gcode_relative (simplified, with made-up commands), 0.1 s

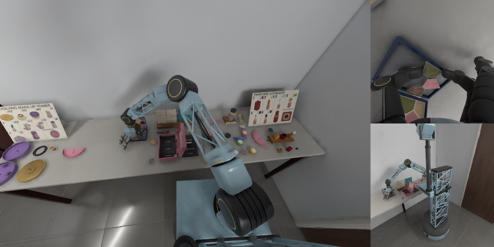R 596 598 814, -3 16 -99, -65 75 15, 41, tips 0 -33 158, 30 105 171, 0 31 160, -30 106 171. Base. Camera 16 200 1704, 63 -3 -78, -5 -100 0

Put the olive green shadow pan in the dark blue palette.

G91 G1 X-0.8 Y1.1 Z0.3 A0.0 B0.0 C0.0 S25.9
